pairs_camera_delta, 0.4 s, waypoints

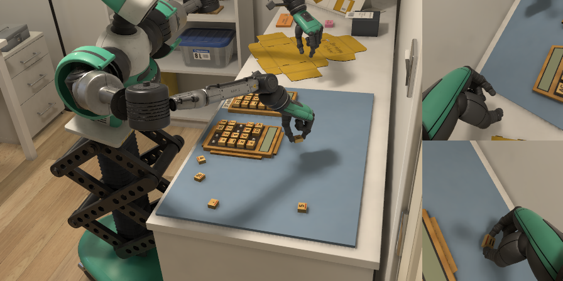R 245 -12 1391, 9 84 54, 96 -22 18, 9, tips 15 30 124, 15 65 126, 7 44 63, -10 41 57, -22 41 52. L 329 -306 1696, 8 83 55, -60 -40 69, 15, tips 15 -26 124, 15 -68 126, 6 -43 74, -10 -41 65, -21 -39 60. Base. Camera 844, -9 -83 -55

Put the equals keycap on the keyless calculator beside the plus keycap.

R: position x=-128 y=-13 z=+36 rotation rx=-3.2 ry=-23.8 rz=-13.9 grip=-9 thumb thumb_x=+2 thumb_y=+15 thumb_z=-5 index index_x=+2 index_y=-15 index_z=-5 middle middle_x=+0 middle_y=+0 middle_z=+0 ring ring_x=+0 ring_y=+1 ring_z=-1 little little_x=+0 little_y=+0 little_z=-1 | L: position x=+0 y=+0 z=+0 rotation rx=+0.1 ry=+0.0 rz=+0.0 grip=-1 thumb thumb_x=+0 thumb_y=+0 thumb_z=+0 index index_x=+0 index_y=+0 index_z=+0 middle middle_x=+0 middle_y=+0 middle_z=+0 ring ring_x=+0 ring_y=+0 ring_z=+0 little little_x=+0 little_y=+0 little_z=+0
